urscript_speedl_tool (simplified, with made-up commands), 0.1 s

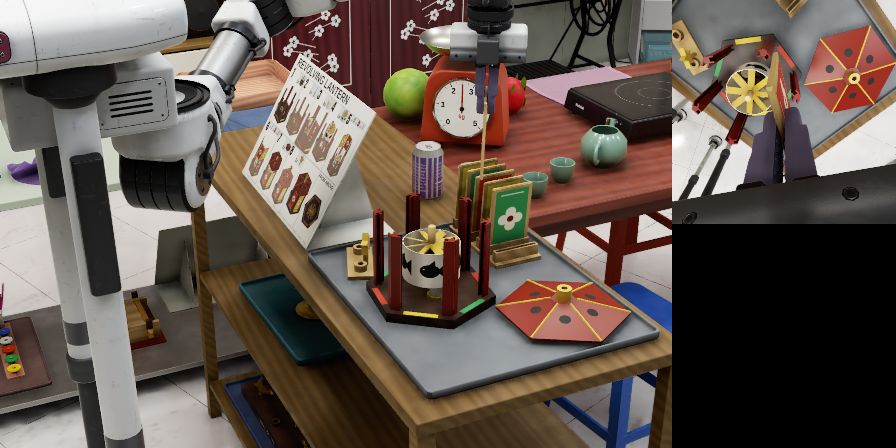R 214 568 1576, 0 100 1, 99 1 -15, 4. Base. Camera 894, -1 44 90, 100 2 0

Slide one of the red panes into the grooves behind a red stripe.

speedl(in_tool([-0.020, -0.021, 0.116, 0.00, 0.03, -1.02]), a=5)
rq_move(254)
set_base([0.000, 0.000, 0.00])
